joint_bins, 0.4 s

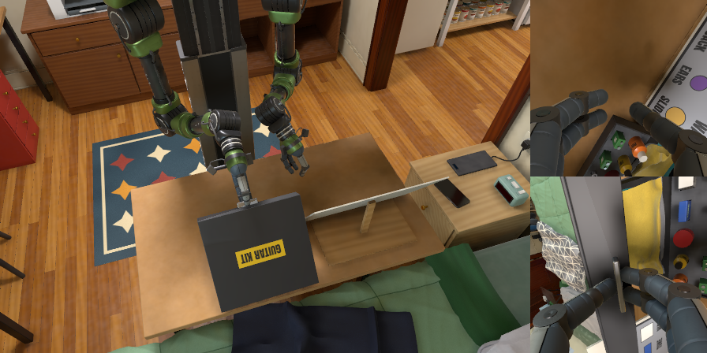R joints -31 0 126 -35 -57 -148, 570 -43 267, 58 4 -81, -81 3 -58, 3, tips 0 -10 143, 12 10 146, -12 11 146. L joints -28 -20 132 -44 -79 -131, 409 171 142, 19 14 -97, 87 43 23, 22, tips 0 20 146, 12 -19 147, -12 -19 147. Torso joints 674. Base. Camera 1240 -145 1198, -62 15 -77, 28 96 -4

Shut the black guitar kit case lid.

126 123 128 122 133 134 0 128 128 128 128 128 128 128 128 128 128 128 128 128 128 128 44 128 128 128 128 128 128 128 128 128 128 128 128 128
